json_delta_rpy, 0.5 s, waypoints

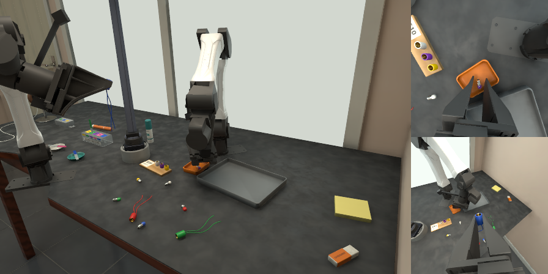R 332 -23 337, -4 88 -47, 94 20 28, 13. L 156 197 34, -24 -7 -97, 2 100 -8, 24. Camera 947 42 444, -90 21 -38, 25 97 -5

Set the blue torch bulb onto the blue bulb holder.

{"right": {"position": {"x": 16.4, "y": -17.9, "z": 0.4}, "rotation": {"roll": -0.1, "pitch": 0.3, "yaw": -3.6}, "grip": 0.04}, "left": {"position": {"x": 64.6, "y": -31.6, "z": 55.9}, "rotation": {"roll": -3.8, "pitch": -10.9, "yaw": -12.3}}}
